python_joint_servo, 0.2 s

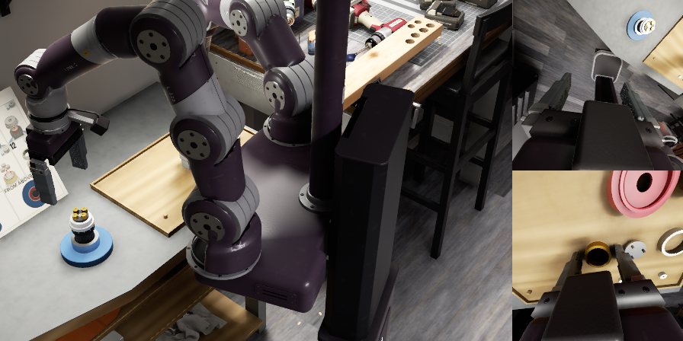R joints 29 46 47 73 -1 15 -9, 386 -370 28, -1 0 -100, -33 -95 0, 64. L joints -1 5 1 118 0 55 1, 371 183 399, 0 0 -100, 0 -100 0, 94. Torso joints 835. Base. Camera -344 1052 1309, 28 -71 -64, -93 -36 -1
right.servo_j([0.506, 0.804, 0.818, 1.267, -0.010, 0.256, -0.165])
right.gripper.move(0.064)
left.servo_j([-0.016, 0.094, 0.022, 2.065, 0.001, 0.959, 0.015])
left.gripper.move(0.094)
torso.move(0.835)
base.move(0.000, 0.000, 0.000)

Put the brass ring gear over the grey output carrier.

right.servo_j([0.507, 0.810, 0.819, 1.264, -0.011, 0.251, -0.164])
